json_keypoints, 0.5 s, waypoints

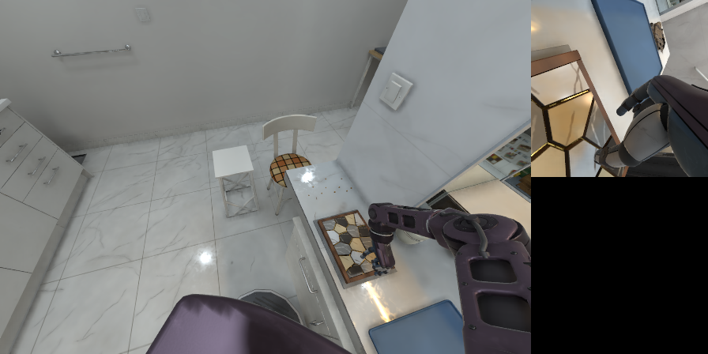R 396 -246 56, -30 22 -93, -62 -78 2, 32, tips 13 7 105, 12 67 106, 5 37 56, -8 36 49, -18 34 44. Base. Camera 121 28 727, 56 25 -79, 41 -91 0
{"arm": {"points": [431.8, -272.5, 167.8, 411.7, -226.0, 56.0, 379.4, -266.8, 57.0], "thumb": [13.0, 7.5, 105.1], "index": [12.4, 67.4, 105.6], "middle": [5.4, 36.8, 55.6], "ring": [-8.3, 35.7, 48.8], "little": [-18.2, 34.1, 44.1]}, "base": [0.0, 0.0, 0.000]}

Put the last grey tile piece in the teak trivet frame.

{"arm": {"points": [422.7, -252.0, 231.3, 398.1, -205.1, 116.2, 377.3, -283.1, 117.2], "thumb": [12.6, -10.8, 103.2], "index": [12.5, 88.4, 103.5], "middle": [5.5, 36.7, 61.7], "ring": [-8.2, 34.1, 54.6], "little": [-17.2, 32.1, 47.9]}}
